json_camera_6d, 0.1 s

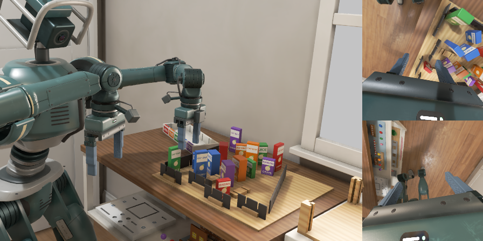R -183 99 1034, -4 96 29, -36 26 -90, 110. L 24 71 1360, -5 96 29, 59 -21 78, 68. Base. Camera 647, 4 -96 -29
{"right": {"position": [-0.183, 0.099, 1.034], "rotation": [0.931, 0.145, -0.334, -0.361, 0.257, -0.896], "gripper": 0.110}, "left": {"position": [0.024, 0.071, 1.360], "rotation": [-0.804, -0.208, 0.557, 0.593, -0.206, 0.779], "gripper": 0.068}, "base": [0.000, 0.000, 0.000]}

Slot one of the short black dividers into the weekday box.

{"right": {"position": [-0.183, 0.099, 1.034], "rotation": [0.931, 0.145, -0.334, -0.361, 0.256, -0.897], "gripper": 0.110}, "left": {"position": [0.051, 0.093, 1.392], "rotation": [-0.707, -0.233, 0.668, 0.706, -0.180, 0.685], "gripper": 0.032}, "base": [0.000, 0.000, 0.000]}
